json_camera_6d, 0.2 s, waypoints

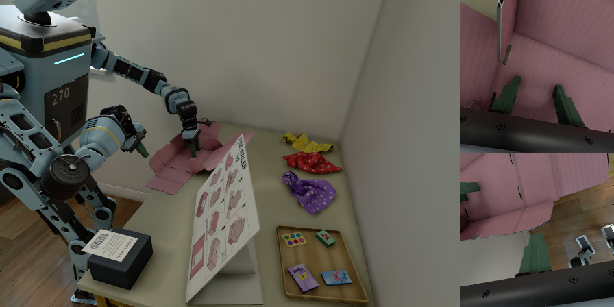R -350 2 1078, 28 65 70, -34 76 -56, 0. L -162 -9 1240, 14 87 47, -20 49 -85, 50. Base. Camera 652, 7 -86 -51
{"right": {"position": [-0.350, 0.002, 1.078], "rotation": [0.895, 0.082, -0.438, -0.343, 0.755, -0.559], "gripper": 0.000}, "left": {"position": [-0.162, -0.009, 1.240], "rotation": [0.969, -0.019, -0.245, -0.205, 0.488, -0.848], "gripper": 0.050}, "base": [0.000, 0.000, 0.000]}

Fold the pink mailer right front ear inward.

{"right": {"position": [-0.357, 0.024, 1.093], "rotation": [0.817, -0.042, -0.575, -0.343, 0.767, -0.543], "gripper": 0.000}, "left": {"position": [-0.167, 0.004, 1.248], "rotation": [0.972, -0.007, -0.235, -0.202, 0.485, -0.851], "gripper": 0.050}, "base": [0.000, 0.000, 0.000]}
